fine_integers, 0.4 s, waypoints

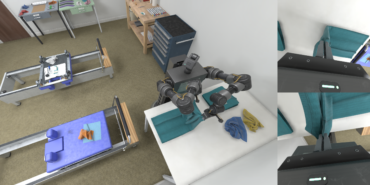R 242 -31 1068, -10 9 -99, 4 -99 -10, 4. L 467 -19 1068, -1 0 -100, 4 -100 0, 4. Base. Camera 636 -679 2081, -52 16 -84, 32 95 -2
24179,-3114,106804,-30406,-731,1521,398,46673,-1924,106801,31401,701,-96,422,0,0,0

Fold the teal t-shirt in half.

24253,-3515,106985,-30445,-727,1549,293,46724,-2368,106977,31368,711,-75,407,0,0,-5
